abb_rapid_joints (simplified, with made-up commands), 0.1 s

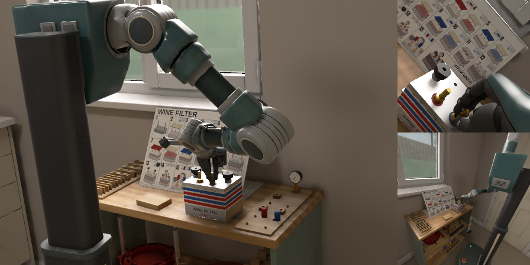R joints 0 48 -48 120 -15 -57 65, 399 -148 136, 18 -5 -98, 98 9 17, 2, tips 15 38 124, 24 53 125, 6 58 127, -10 43 56, -22 41 51. Torso joints 876. Base. Camera -971 -699 701, 89 38 -27, 37 -93 -7
MoveAbsJ [-0.4,48.2,-48.4,119.6,-14.6,-57.2,65.0], v10, fine, tool0;
g_MoveTo 2.0;
Set_thumb [14.6,38.5,123.8];
Set_index [24.1,53.5,125.0];
Set_middle [6.2,57.5,126.6];
Set_ring [-10.5,43.2,55.8];
Set_little [-21.9,41.4,50.8];
Set_torso [876.1];
Set_base [0.0,0.0,0.0];

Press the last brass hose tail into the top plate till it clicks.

MoveAbsJ [-0.5,48.2,-48.4,119.3,-14.7,-56.9,65.2], v20, fine, tool0;
g_MoveTo 0.0;
Set_thumb [15.6,47.0,120.9];
Set_index [23.1,50.5,123.2];
Set_middle [5.8,49.7,122.7];
Set_ring [-10.7,43.5,55.5];
Set_little [-21.4,41.4,50.9];
Set_base [0.1,0.0,0.0];
